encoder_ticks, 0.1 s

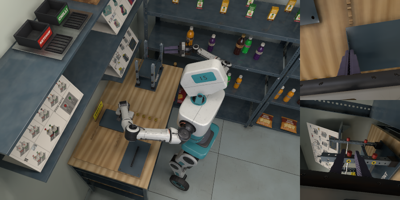R joints -8 68 11 85 -30 39 8, 570 -465 216, 86 50 -9, -9 -2 -100, 32. L joints 105 36 -123 87 -76 66 150, 515 225 36, 0 0 -100, 97 25 0, 3. Torso joints 391. Base. Camera -130 882 1727, 30 -46 -83, -85 -53 -1
1957,2826,2176,3016,1705,2495,2145,32,3237,2453,644,3041,1184,2802,3750,3,391,0,0,2048

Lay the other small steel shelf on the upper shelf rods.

1853,2821,2258,3079,1701,2467,2151,32,3245,2456,646,3045,1187,2809,3750,0,391,0,0,2048
